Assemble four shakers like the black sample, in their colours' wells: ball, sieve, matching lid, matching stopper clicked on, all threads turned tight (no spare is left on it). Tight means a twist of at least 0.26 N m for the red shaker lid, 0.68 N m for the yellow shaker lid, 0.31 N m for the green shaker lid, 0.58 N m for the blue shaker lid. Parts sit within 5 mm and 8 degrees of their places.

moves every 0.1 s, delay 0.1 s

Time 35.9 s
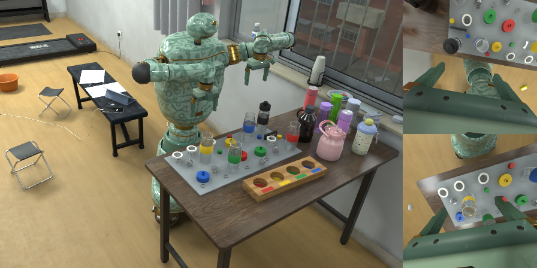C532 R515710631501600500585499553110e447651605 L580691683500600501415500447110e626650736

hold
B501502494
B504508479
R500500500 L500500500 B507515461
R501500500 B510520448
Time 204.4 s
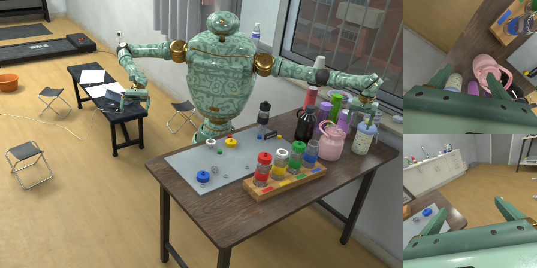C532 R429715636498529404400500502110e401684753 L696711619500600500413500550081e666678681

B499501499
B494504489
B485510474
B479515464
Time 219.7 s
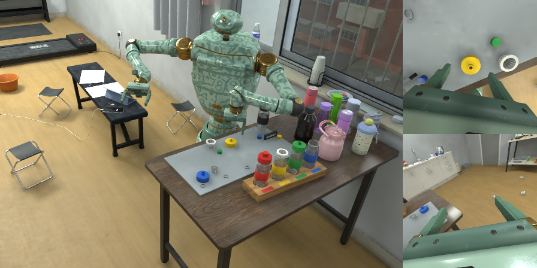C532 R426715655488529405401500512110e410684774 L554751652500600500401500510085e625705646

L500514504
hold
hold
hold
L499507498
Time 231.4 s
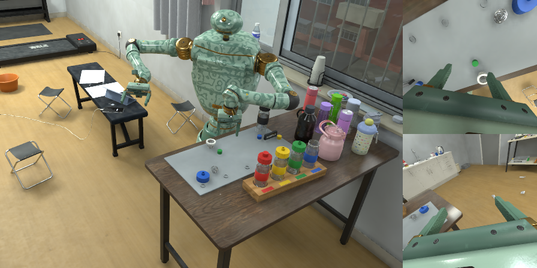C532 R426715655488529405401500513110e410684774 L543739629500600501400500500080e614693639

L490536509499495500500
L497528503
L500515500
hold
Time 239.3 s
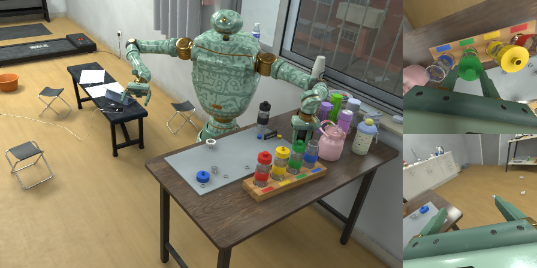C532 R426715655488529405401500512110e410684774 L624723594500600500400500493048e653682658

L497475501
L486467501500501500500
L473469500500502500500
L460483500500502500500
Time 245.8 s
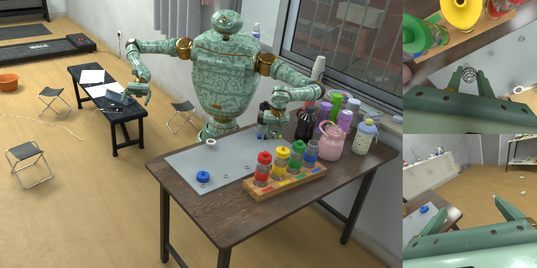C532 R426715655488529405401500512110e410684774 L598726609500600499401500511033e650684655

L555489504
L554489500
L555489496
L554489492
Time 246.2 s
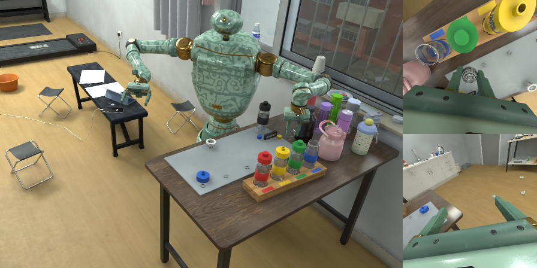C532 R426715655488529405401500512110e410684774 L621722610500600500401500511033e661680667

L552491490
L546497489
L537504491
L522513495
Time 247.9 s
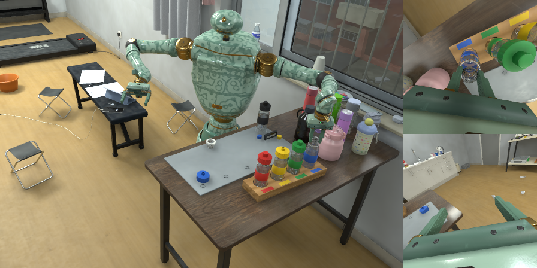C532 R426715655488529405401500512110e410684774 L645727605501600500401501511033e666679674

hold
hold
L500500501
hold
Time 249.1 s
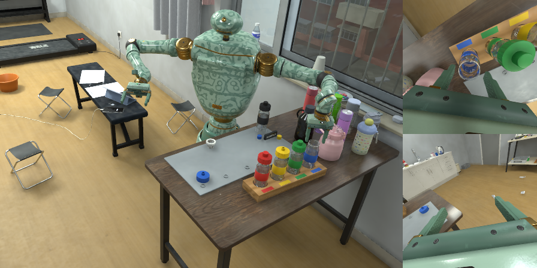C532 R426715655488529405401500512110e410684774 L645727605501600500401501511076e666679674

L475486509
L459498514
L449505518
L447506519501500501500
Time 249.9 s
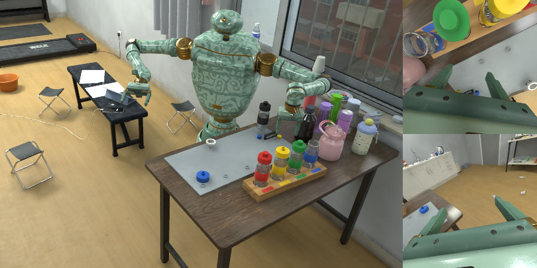C532 R426715655488529405401500513110e410684774 L611725617501600499401501510076e662681668

L446506519
L447506519
L446506519500500500500
L446507520
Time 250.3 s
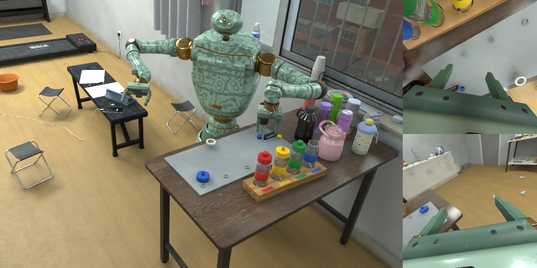C532 R426715655488529405401500513110e410684774 L588728624501600500401501510076e653685658

L447506519
L447506519
L447506519
L447507519
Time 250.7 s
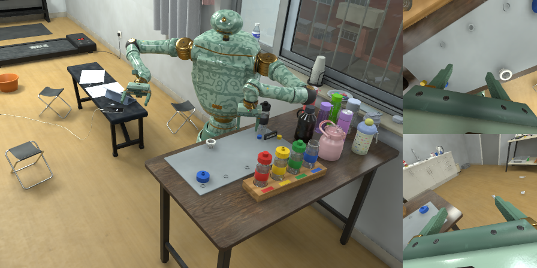C532 R426715655488529405401500513110e410684774 L566731632501600500401501510076e637687646

L447506519e451506483
L447506519e449507487
L447507519e449507491
L449511519e450508494
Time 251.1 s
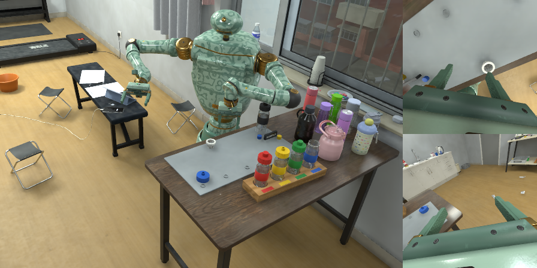C532 R426715655488529405401500513110e410684774 L544734639501600500401501510076e617689639

L459522515e460517500
L470532510e472526504
L485533505
L495528502
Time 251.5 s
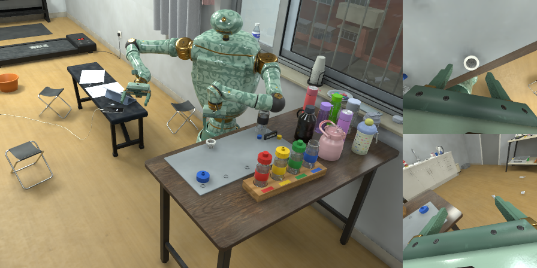C532 R426715655488529405401500513110e410684774 L528744644501600500401501510076e599695638

L500516500
hold
hold
hold
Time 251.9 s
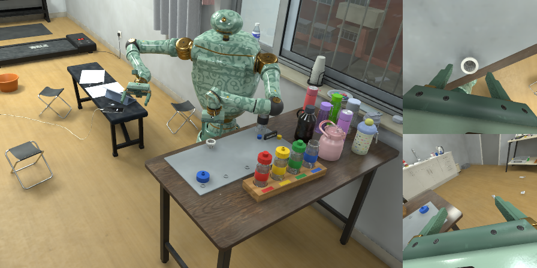C532 R426715655488529405401500512110e410684774 L527750645500600500401500510076e598701639

L501508502
L501516503
L501523503
L501524501
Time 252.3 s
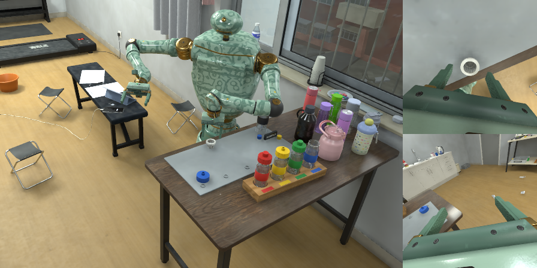C532 R426715655488529405401500512110e410684774 L527754645500600500401500510076e599703640

L501521501
L500515500e500513506
L500508500
hold
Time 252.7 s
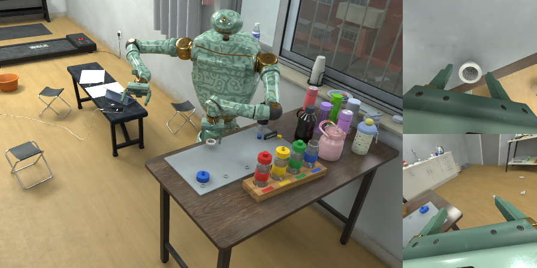C532 R426715655488529405401500512110e410684774 L528762645500600500401500511076e599709642

hold
L500499501
L500499501500500500460
L500499501500500500460
L500499500500500500460
hold
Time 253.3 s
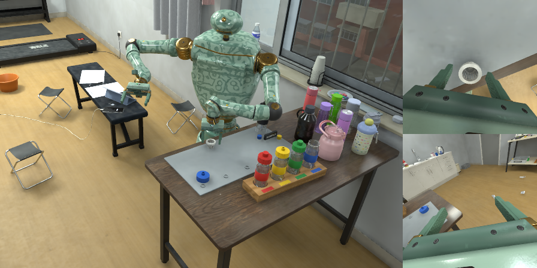C532 R426715655488529405401500512110e410684774 L528762645500600500401500510076e599710643

L500500500500500500460
L500500501500500500490
L501500501500500500490
L501500500500500500490
hold
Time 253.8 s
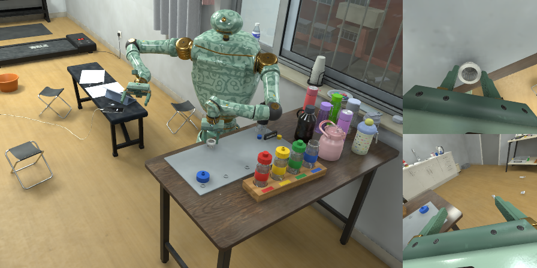C532 R426715655488529405401500512110e410684774 L528762645500600500401500511049e599710643

L500500500
hold
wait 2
L501486500
L504473499
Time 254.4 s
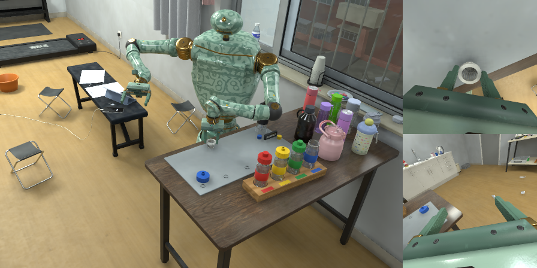C532 R426715655488529405401500512110e410684774 L528762645501600500401501511049e599710643

L518468494
L535472488
L546475484e545484499
L551477483e549485504
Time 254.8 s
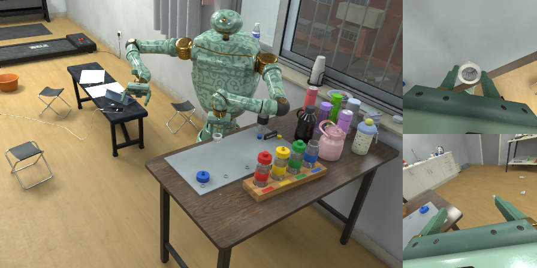C532 R426715655488529405401500512110e410684774 L540748641500600499401500510049e611700640

L552479482e549485508
L552479482
L552480482
L553479482
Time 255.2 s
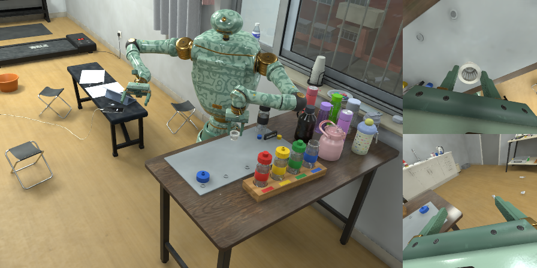C532 R426715655488529405401500512110e410684774 L558741635500600499401500511049e626695643

L553479482
L553479482
L552479482
L552480482
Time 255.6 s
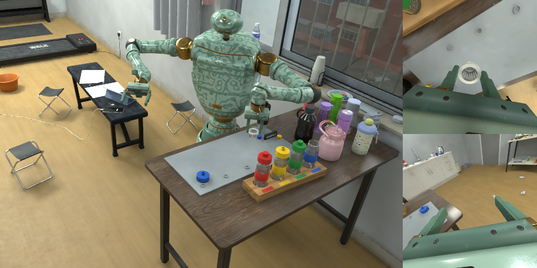C532 R426715655488529405401500512110e410684774 L580732628500600500401500511049e645688651

L552479482
L552479482
L552479482500500500500
L552480483
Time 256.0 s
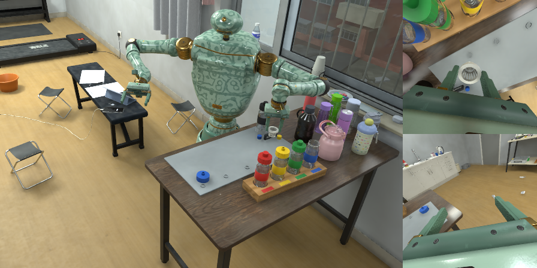C532 R426715655488529405401500512110e410684774 L601724621500600500401500511049e657682662

L552480483
L551479483
L551479482
L551480482
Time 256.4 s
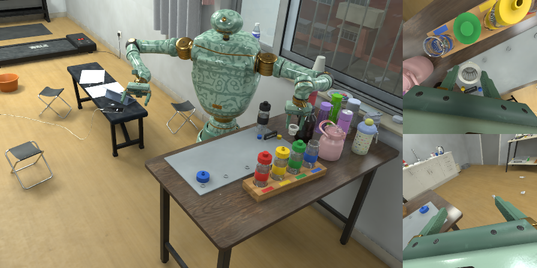C532 R426715655488529405401500512110e410684774 L622715614500600500401500511049e663678670

L551485483
L548493484
L534515488
L517535493
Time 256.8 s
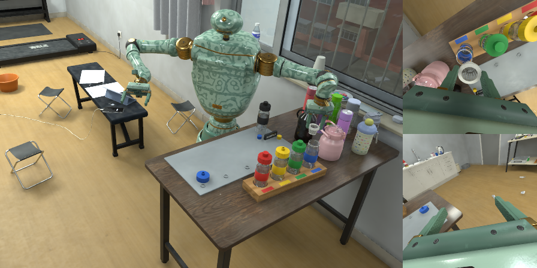C532 R426715655488529405401500512110e410684774 L643711607499600500401499510049e665676672

L506538498
L501528500
L500515500
hold
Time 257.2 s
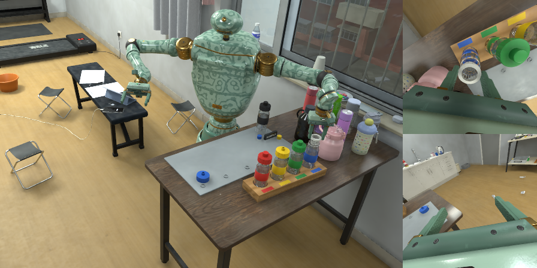C532 R426715655488529405401500512110e410684774 L645724606500600500401500510049e666678674

hold
L499500501
hold
hold
L500502500
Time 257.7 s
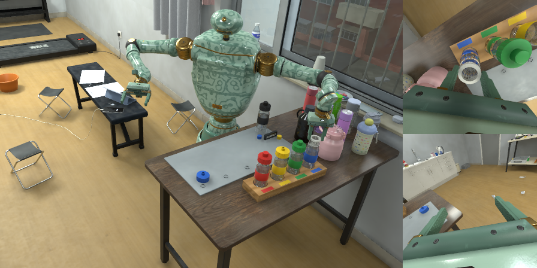C532 R426715655488529405401500512110e410684774 L645725606500600500401500511049e666678674

L499504500
L499504500
L500504501
L500504501
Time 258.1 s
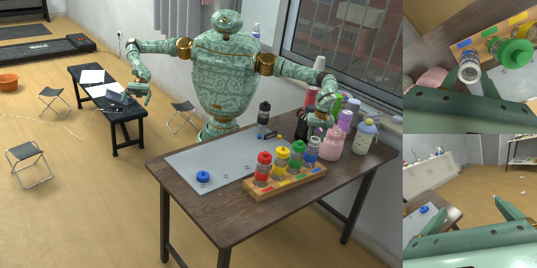C532 R426715655488529405401500512110e410684774 L645726606500600500401500510049e666678674

L500504501
L500504500
L500505500
L500505500
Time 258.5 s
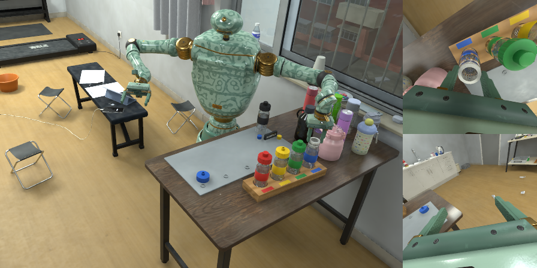C532 R426715655488529405401500512110e410684774 L645728606500600500401500511049e667678675

L500504501
L500499500
hold
L500500500
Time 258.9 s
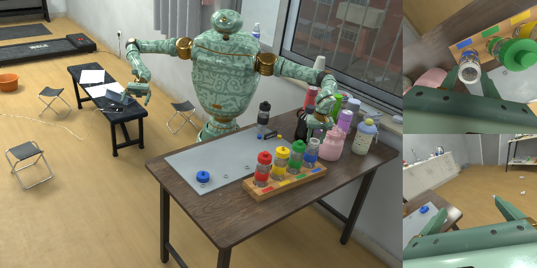C532 R426715655488529405401500512110e410684774 L645728606501600500401501511049e666678675

hold
hold
hold
L500500500500500500522
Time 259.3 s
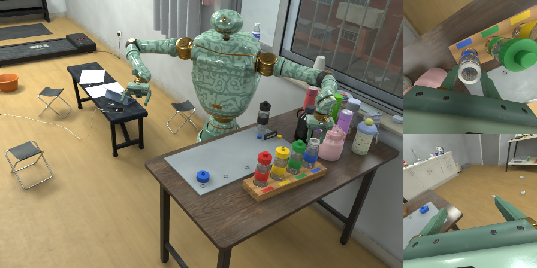C532 R426715655488529405401500512110e410684774 L645728606500600500401501511049e666678675

hold
hold
hold
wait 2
L500488501
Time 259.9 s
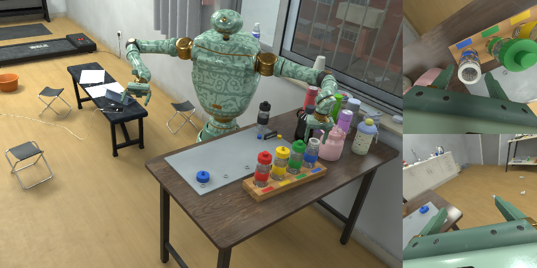C532 R426715655488529405401500512110e410684774 L645729606500600500401501511071e666678675

L500478501
L501474501
L500478500
L500487500
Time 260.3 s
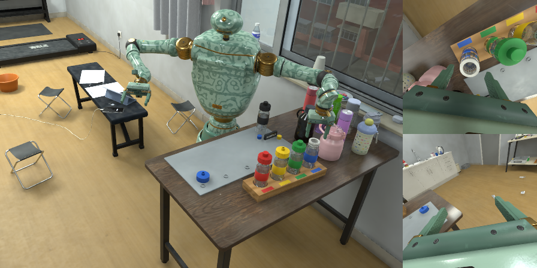C532 R426715655488529405401500512110e410684774 L645721606500600500401501510071e666678674

hold
hold
hold
B501499501
B503496505
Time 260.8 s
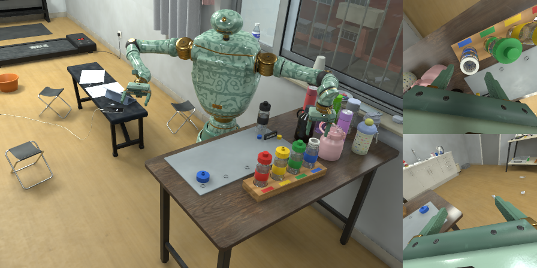C532 R426715655488529405401500512110e410684774 L645718606500600500401501510071e666677674

B506492510
B509488516
B512484522
B516480527
